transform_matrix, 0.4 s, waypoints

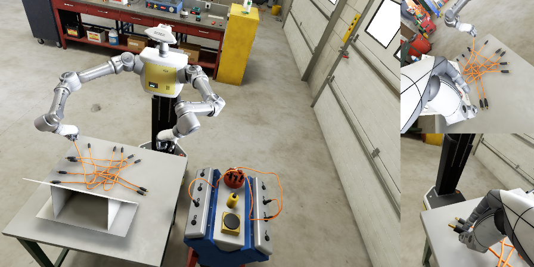R 592 -414 102, -13 -12 -98, -62 78 -1, 0, tips 17 39 133, 18 60 135, 7 49 68, -11 46 60. L 742 197 342, -3 3 -100, -1 100 3, 16, tips 15 -28 134, 17 -73 135, 7 -47 80, -11 -43 71. Base. Camera 1547 366 1200, -75 -1 -66, -14 98 14
right matrix: -0.774 -0.619 -0.132 0.592 -0.608 0.785 -0.117 -0.414 0.177 -0.010 -0.984 0.102; gripper: 0.000; thumb: 0.017 0.039 0.133; index: 0.018 0.060 0.135; middle: 0.007 0.049 0.068; ring: -0.011 0.046 0.060
left matrix: -1.000 -0.007 -0.030 0.742 -0.007 1.000 0.028 0.197 0.029 0.029 -0.999 0.342; gripper: 0.016; thumb: 0.015 -0.028 0.134; index: 0.017 -0.073 0.135; middle: 0.007 -0.047 0.080; ring: -0.011 -0.043 0.071
base: 0.000 0.000 0.000

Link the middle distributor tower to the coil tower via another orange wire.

right matrix: -0.774 -0.619 -0.133 0.592 -0.607 0.785 -0.118 -0.415 0.178 -0.011 -0.984 0.102; thumb: 0.019 0.070 0.118; index: 0.024 0.029 0.118; middle: 0.007 0.049 0.067; ring: -0.011 0.045 0.061
left matrix: -0.999 -0.010 -0.033 0.741 -0.011 1.000 0.029 0.197 0.032 0.029 -0.999 0.343; thumb: 0.015 -0.027 0.134; index: 0.016 -0.074 0.135; middle: 0.007 -0.047 0.079; ring: -0.011 -0.043 0.072
base: 0.000 -0.001 0.000
